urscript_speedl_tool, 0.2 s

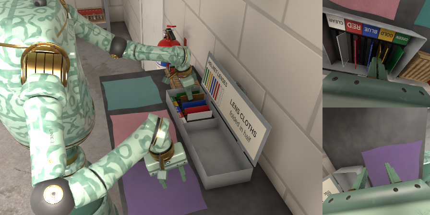R 40 738 644, 26 97 5, -94 26 -22, 50. L 127 791 1162, 25 97 6, -24 0 97, 2. Base. Camera 861, 0 59 81, 100 0 0

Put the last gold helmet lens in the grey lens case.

speedl(in_tool([0.000, 0.000, 0.000, 0.00, 0.00, 0.00]), a=5) # right
rq_move(140) # right
speedl(in_tool([0.004, -0.001, 0.024, 0.00, 0.00, 0.00]), a=5) # left
rq_move(246) # left
set_base([0.000, 0.000, 0.00])
